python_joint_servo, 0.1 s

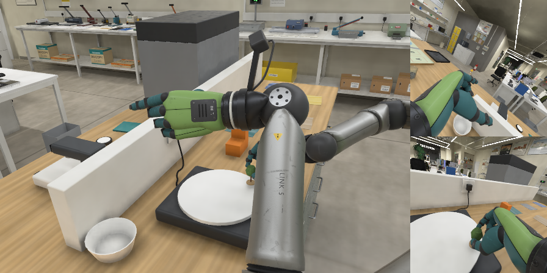R joints 74 6 -89 96 14 -83 117, 583 146 1020, 40 38 -84, 91 -30 30, 15, tips 15 25 124, 15 67 125, 6 44 65, -10 40 58, -21 40 53. L joints 35 64 -1 130 17 -92 116, 525 453 1319, 94 -5 -34, -12 -97 -20, 63, tips 15 7 124, 15 -99 126, 6 -44 75, -10 -40 66, -22 -39 60. Camera 60 713 1523, 71 -54 -46, -62 -78 -4
right.servo_j([1.293, 0.098, -1.549, 1.668, 0.245, -1.454, 2.035])
right.gripper.move(0.015)
right.move_thumb(0.015, 0.025, 0.124)
right.move_index(0.015, 0.067, 0.125)
right.move_middle(0.006, 0.044, 0.065)
right.move_ring(-0.010, 0.040, 0.058)
right.move_little(-0.021, 0.040, 0.053)
left.servo_j([0.619, 1.120, -0.010, 2.260, 0.297, -1.597, 2.030])
left.gripper.move(0.063)
left.move_thumb(0.015, 0.007, 0.124)
left.move_index(0.015, -0.099, 0.126)
left.move_middle(0.006, -0.044, 0.075)
left.move_ring(-0.010, -0.040, 0.066)
left.move_little(-0.022, -0.039, 0.060)

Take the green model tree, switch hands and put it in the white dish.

right.servo_j([1.284, 0.092, -1.464, 1.655, 0.331, -1.477, 2.052])
right.gripper.move(0.000)
right.move_thumb(0.016, 0.035, 0.122)
right.move_index(0.016, 0.058, 0.123)
right.move_middle(0.006, 0.044, 0.063)
right.move_little(-0.021, 0.040, 0.051)
left.servo_j([0.491, 1.099, 0.101, 2.265, 0.348, -1.490, 2.033])
left.gripper.move(0.049)
left.move_thumb(0.015, -0.005, 0.124)
left.move_index(0.015, -0.090, 0.125)
left.move_middle(0.006, -0.043, 0.075)
left.move_ring(-0.010, -0.040, 0.067)
left.move_little(-0.021, -0.039, 0.060)
